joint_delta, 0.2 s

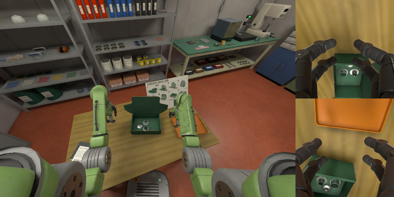R joints 2 -16 70 49 134 129 -67, 496 -206 115, 0 1 -100, -94 -33 0, 73, tips 18 -47 147, 18 42 147, -18 42 147, -18 -42 147. L joints 10 -20 74 64 74 -164 -114, 463 264 200, 0 0 -100, 100 3 0, 29, tips 18 23 147, 18 -22 147, -18 -22 147, -18 22 146. Torso joints 801. Base. Camera 111 2 824, 65 1 -76, 2 -100 0

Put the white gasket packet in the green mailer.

R569521493475509477410502t500501500i500504500m500503500r500497500 L500500500500500500500501t500500500i500501500m500501500r500500500 B500500500
